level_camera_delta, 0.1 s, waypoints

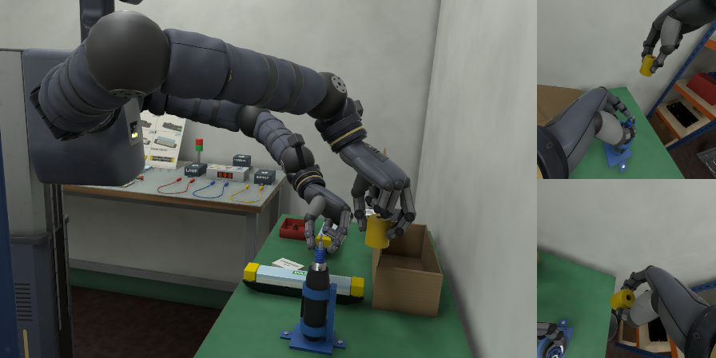R 185 244 699, 0 100 1, 87 0 -49, 29, tips 15 24 124, 23 68 125, 8 68 125, -10 43 56, -22 42 51. L 115 323 807, -27 65 -72, -94 0 35, 11, tips 15 -28 124, 16 -64 126, 7 -45 63, -10 -43 56, -22 -42 51. Base. Camera 516, 1 24 97, 100 -5 0

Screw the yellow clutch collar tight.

R495500510500501500485t503525492i498484495m500490496r500499500l501500500 L500480520500500500513t500507500i499490500m499501506r500503505l500502504 B500500500
